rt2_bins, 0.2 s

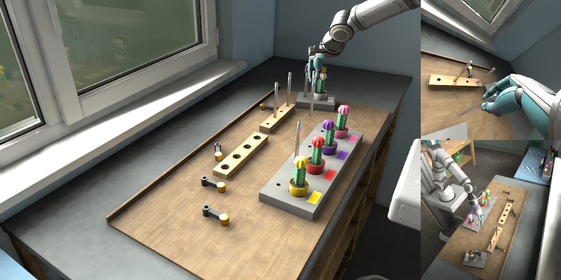R 488 -150 202, 1 1 -100, 68 -73 0, 2, tips 13 31 105, 20 48 106, 5 43 105. Base. Camera 149 877 615, 51 -69 -52, -82 -57 -5

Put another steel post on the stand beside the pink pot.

0 109 136 125 128 128 109 255 128 128 128 128 128 128 128 128 128 128 128 128
